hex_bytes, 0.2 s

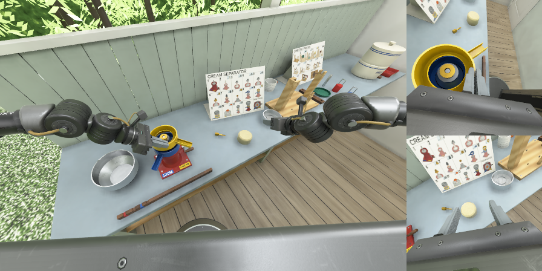R 319 441 434, -6 64 76, 100 0 8, 66. L -156 454 315, 68 70 21, 36 -6 -93, 4. Base. Camera 1448, 0 78 62, 100 0 0

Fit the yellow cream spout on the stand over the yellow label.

80080080080080080065A7B17F884B7F88047F9FFF800800800
